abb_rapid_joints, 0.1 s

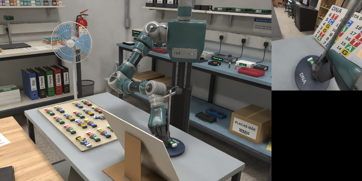R joints 35 27 -50 100 23 -66 62, 575 4 893, 2 35 -94, 100 -5 0, 14, tips 15 26 124, 15 65 125, 6 45 62, -10 43 56, -22 41 51. Torso joints 762. Base. Camera 1581 106 1457, -92 -22 -33, -24 97 2
MoveAbsJ [35.2,26.6,-49.6,99.7,23.4,-65.7,62.0], vmax, fine, tool0;
g_MoveTo 13.7;
Set_thumb [15.2,26.3,124.0];
Set_index [15.1,64.8,124.9];
Set_middle [6.5,45.4,62.3];
Set_ring [-9.8,43.1,56.2];
Set_little [-21.7,41.4,51.3];
Set_torso [762.0];
Set_base [0.0,0.0,0.0];

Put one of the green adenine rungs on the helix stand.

MoveAbsJ [34.8,26.5,-49.7,99.2,23.0,-65.0,62.1], vmax, fine, tool0;
g_MoveTo 0.0;
Set_thumb [14.4,36.9,121.5];
Set_index [16.4,55.3,122.4];
Set_middle [6.5,44.6,63.2];
Set_ring [-9.9,43.3,56.1];
Set_little [-21.4,41.4,51.3];
